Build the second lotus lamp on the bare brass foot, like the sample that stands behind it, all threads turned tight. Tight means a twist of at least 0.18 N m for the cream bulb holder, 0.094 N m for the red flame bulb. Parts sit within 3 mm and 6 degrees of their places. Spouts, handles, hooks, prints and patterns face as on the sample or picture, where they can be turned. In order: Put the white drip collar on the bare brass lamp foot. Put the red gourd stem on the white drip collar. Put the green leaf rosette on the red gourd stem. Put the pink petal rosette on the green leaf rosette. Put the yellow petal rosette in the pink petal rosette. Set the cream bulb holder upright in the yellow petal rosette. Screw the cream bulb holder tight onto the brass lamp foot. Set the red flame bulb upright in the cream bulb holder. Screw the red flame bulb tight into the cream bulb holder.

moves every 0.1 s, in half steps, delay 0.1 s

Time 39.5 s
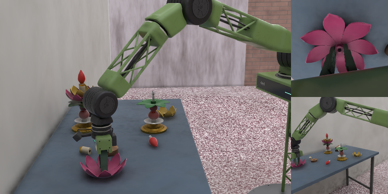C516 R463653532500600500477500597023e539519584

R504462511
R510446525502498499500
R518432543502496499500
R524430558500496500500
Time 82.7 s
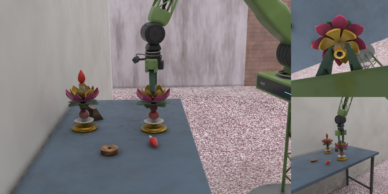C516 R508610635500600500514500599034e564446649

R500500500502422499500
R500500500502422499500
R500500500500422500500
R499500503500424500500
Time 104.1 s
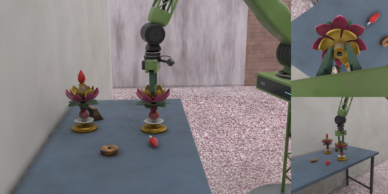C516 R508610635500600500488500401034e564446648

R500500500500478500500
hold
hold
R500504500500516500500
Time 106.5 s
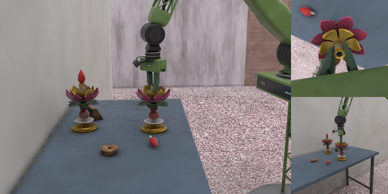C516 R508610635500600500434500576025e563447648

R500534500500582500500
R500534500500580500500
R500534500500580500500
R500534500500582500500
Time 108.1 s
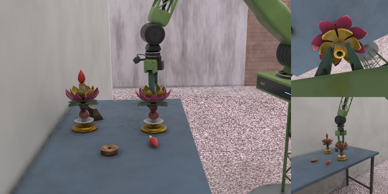C516 R508610635500600500530500595038e564447648

R500486500500498500500
R500472500502492499500
R501458497502486499500
R500450493503472498500
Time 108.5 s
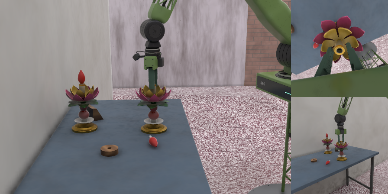C516 R508605635501600501526499597038e566444649

R502448487504458495500
R500458477504450495500
R501468465504448495500
R501484453506448494500
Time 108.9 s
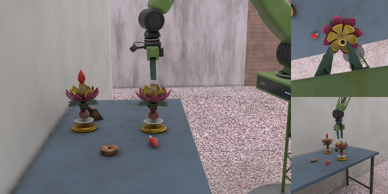C516 R508595631502600504494496600038e573439648

R501500446506448494506
R500516440506446494500
R501528437504446495500
R499538438504446495500
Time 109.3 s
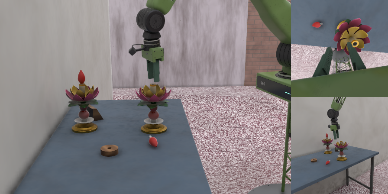C516 R508596619504599510455493589044e573441639

R499542443504448495500
R498548444504448495500
R498552448505448497500
R497556451505446497500
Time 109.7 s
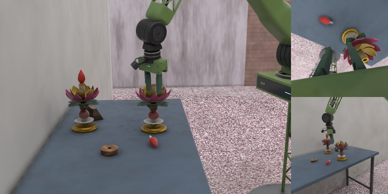C516 R508605607503599514424493564044e569448627

R499556454504446495500
R498558457504448495500
R499562462504448495500
R499566466506448494500
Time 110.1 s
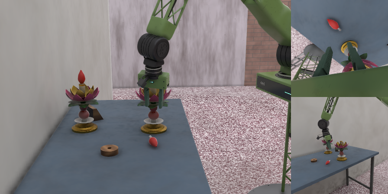C516 R507618597500598519404494529044e564458616

R496566470504446495500
R495566475504446495500
R497562483505450497500
R498554489503460498500
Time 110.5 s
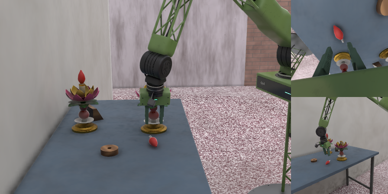C516 R507632591496598522401498488044e558468607

R499544494502470499500
R497530499502482499500
R499520498
R500508500500498500500
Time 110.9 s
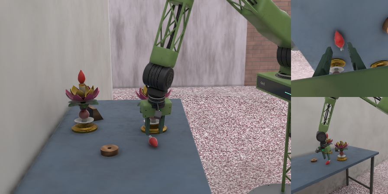C516 R506641590492597522405500469044e555475602

hold
hold
R499506503
R498516504
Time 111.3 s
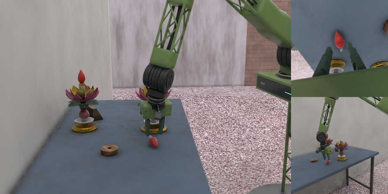C516 R506642590492597522405500469044e554476602

R497530506
R496538509
R496540509
R498532508
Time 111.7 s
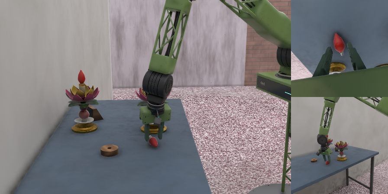C516 R506648591492597522405500469044e551480601

R499520505
R499512503
hold
hold
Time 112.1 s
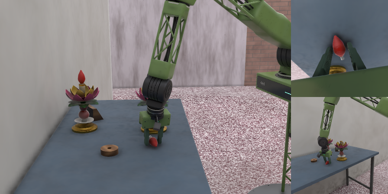C516 R505653592492597522405500469044e548484601

R500498500500500500485
R500500500
hold
hold
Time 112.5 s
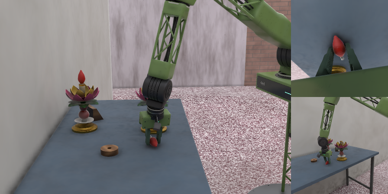C516 R505652592492597522405500469032e548484601

R500500500500500500496
hold
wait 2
R500492500
R500478500502498496500
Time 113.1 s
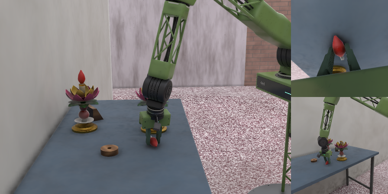C516 R505652592492597522405500469031e548484601

R504454502506496490500
R506434506508494482500
R508412509507492473500
R510398513502490464500
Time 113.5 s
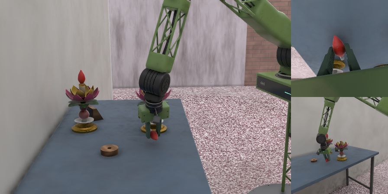C516 R506643593499597526406508466031e551479603

R512392516494490457500
R515394522485492453500
R512400525476494451500
R513406530470496452500
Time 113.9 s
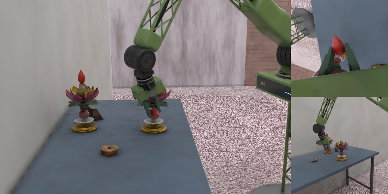C516 R509620596525594522415532458031e554468614

R511414535463496456500
R510422538460498458500
R508432542456500460500
R507442544453502462500
